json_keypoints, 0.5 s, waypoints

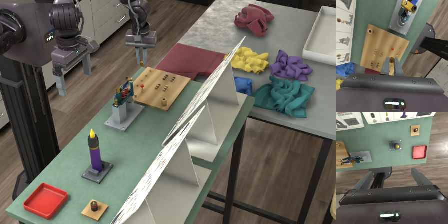R 442 -289 328, 0 0 -100, 0 -100 0, 110. L 431 121 163, 0 1 -100, -95 -30 0, 12. Base. Camera 1134 -1083 1047, -34 69 -63, 90 44 0
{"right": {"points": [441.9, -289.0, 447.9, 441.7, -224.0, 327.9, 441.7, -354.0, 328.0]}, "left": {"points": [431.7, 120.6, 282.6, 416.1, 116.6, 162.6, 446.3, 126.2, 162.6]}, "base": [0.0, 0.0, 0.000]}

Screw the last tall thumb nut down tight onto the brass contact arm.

{"right": {"points": [442.3, -288.0, 448.1, 441.8, -223.0, 328.1, 441.9, -353.0, 328.1]}, "left": {"points": [449.3, 39.8, 312.6, 441.3, 30.0, 192.6, 456.1, 51.6, 192.6]}, "base": [0.2, 0.5, 0.000]}
